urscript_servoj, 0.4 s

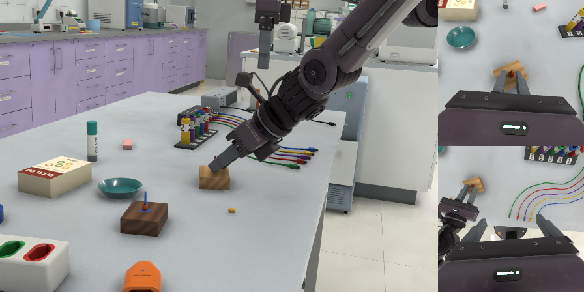R joints 25 -10 -16 79 -6 -106 25, 549 -49 223, 0 0 -100, 0 -100 0, 110. L joints 59 25 -118 63 4 -19 -83, 613 104 41, 65 -27 -71, -39 -92 0, 21. Torso joints 930. Camera 532 974 313, 9 -96 -26, -99 -11 5
servoj([0.4435, -0.1696, -0.2860, 1.3817, -0.1035, -1.8532, 0.4304]) # right
rq_move(0) # right
servoj([1.0247, 0.4347, -2.0538, 1.0943, 0.0692, -0.3354, -1.4476]) # left
rq_move(206) # left
set_torso([0.930])

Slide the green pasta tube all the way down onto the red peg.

servoj([0.4432, -0.1706, -0.2838, 1.3820, -0.1040, -1.8537, 0.4284]) # right
servoj([1.0415, 0.4547, -2.0510, 1.1348, 0.0591, -0.3517, -1.4495]) # left
rq_move(203) # left
